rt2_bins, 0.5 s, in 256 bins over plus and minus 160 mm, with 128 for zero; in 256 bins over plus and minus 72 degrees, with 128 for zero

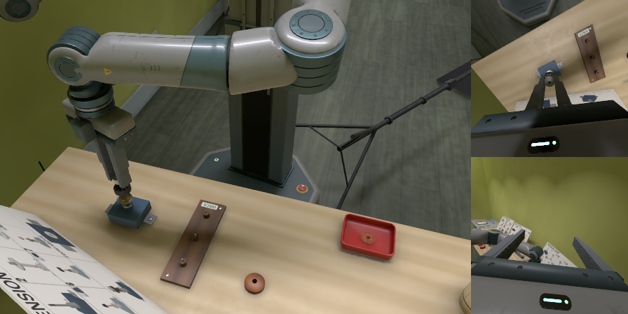R 520 -172 1388, 69 72 -7, 72 -69 0, 128. L 627 15 919, 0 0 -100, 15 99 0, 23. Camera 989 467 1463, -64 -34 -69, -45 89 -2

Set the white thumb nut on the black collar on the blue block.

0 128 128 128 128 128 128 0 128 128 122 128 128 128 229
